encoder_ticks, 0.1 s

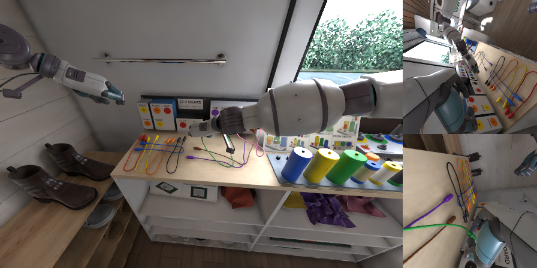R joints 143 38 -120 113 35 -29 15, 808 -6 66, 73 -7 -68, 9 100 -1, 1, tips 25 43 133, 27 73 134, 8 56 79. L joints 132 74 -81 106 117 -56 -80, 756 335 253, 64 -6 -76, 9 100 0, 14, tips 24 -34 133, 26 -83 135, 8 -54 93. Torso joints 289. Base. Head 0 35. Camera 263 0 455, 81 0 -58, 0 -100 0
3677,2480,686,3338,2441,1720,2215,1,25,43,133,27,73,134,8,56,79,3554,2890,1130,3250,3381,1413,1134,14,24,-34,133,26,-83,135,8,-54,93,289,0,0,2048,2047,2452

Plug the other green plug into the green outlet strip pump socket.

3744,2471,650,3335,2534,1737,2177,1,26,50,130,28,66,131,8,56,79,3555,2890,1131,3250,3381,1412,1135,14,24,-34,133,26,-83,135,8,-55,93,289,0,0,2048,2047,2452
